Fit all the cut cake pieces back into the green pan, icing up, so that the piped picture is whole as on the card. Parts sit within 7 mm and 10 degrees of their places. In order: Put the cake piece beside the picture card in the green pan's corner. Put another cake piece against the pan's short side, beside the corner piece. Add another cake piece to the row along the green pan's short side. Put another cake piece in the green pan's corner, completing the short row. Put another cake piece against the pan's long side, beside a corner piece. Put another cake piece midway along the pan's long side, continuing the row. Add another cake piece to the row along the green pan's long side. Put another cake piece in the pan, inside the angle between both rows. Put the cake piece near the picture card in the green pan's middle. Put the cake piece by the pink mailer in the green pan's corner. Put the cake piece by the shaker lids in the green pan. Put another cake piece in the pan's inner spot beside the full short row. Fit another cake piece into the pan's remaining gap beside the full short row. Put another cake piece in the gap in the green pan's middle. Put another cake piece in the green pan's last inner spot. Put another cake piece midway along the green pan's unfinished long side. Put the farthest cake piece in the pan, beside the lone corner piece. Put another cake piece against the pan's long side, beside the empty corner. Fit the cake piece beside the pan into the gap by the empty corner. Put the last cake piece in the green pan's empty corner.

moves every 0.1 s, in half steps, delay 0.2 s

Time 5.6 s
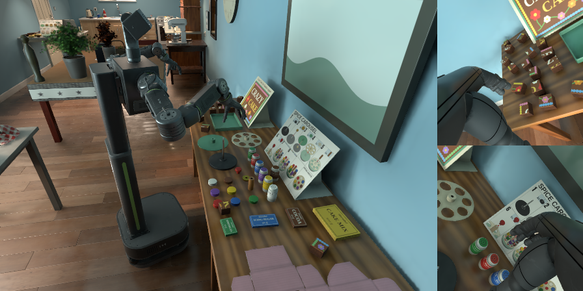C532 R522631517500600500587500550081t513490603i518589604m503590605r489590602l476588586e462604444 L425627688500600500413500451081t513511603i520411604m505410605r492466556l482467551e333604666

B499517477
B499524468
B499529460
B499535452
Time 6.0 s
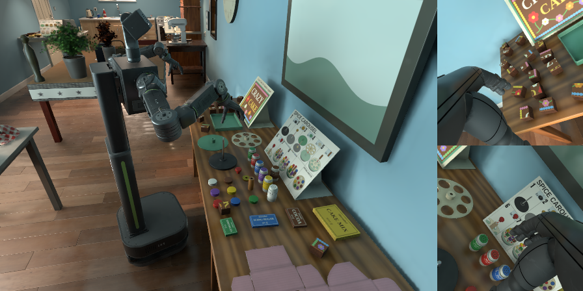C532 R518632514500600500589500545081t513490603i518589604m503590605r489590602l476588586e451604445 L430627690499600500411500455081t513511603i520411604m505410605r492466556l482467550e337604675

B500541444
B500545437
B500549432
B500553428
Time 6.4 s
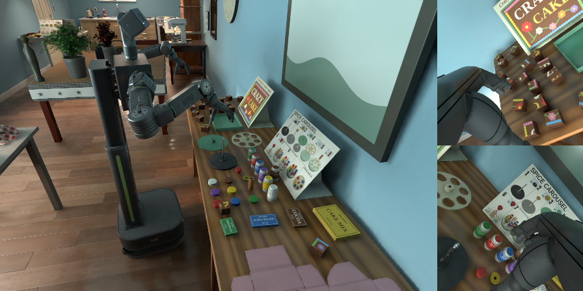C532 R501632509500600500596500529081t513490603i518589604m503590605r489590602l476588586e425604451 L445627698500600500404500472081t513511603i520411604m505410605r492466556l482467550e350604697

B501556424
B501557421
B501558419
B501559418
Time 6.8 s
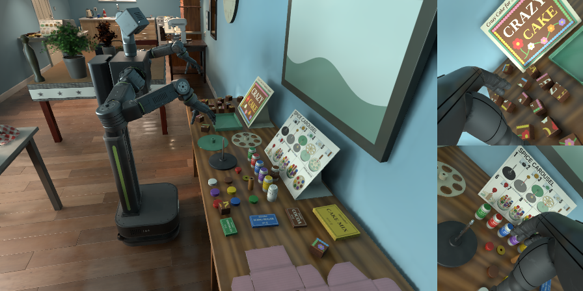C532 R480631507500600500600500509081t513490603i518589604m503590605r489590602l476588586e391604467 L463627703500600500400500491081t513511603i520411604m505410605r492466556l482467550e374604724

B501558419
B500557422
B500555425
B501552428
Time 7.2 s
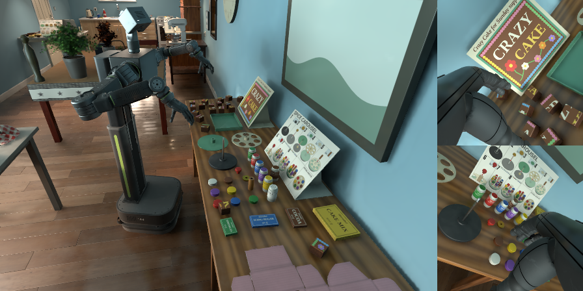C532 R456631509500600500599500485081t513490603i518589604m503590605r489590602l476588586e359604493 L487627703500600500401500516081t513511603i520411604m505410605r492466556l482467550e405604745

B501548433
B500544439
B499539446
B499533454
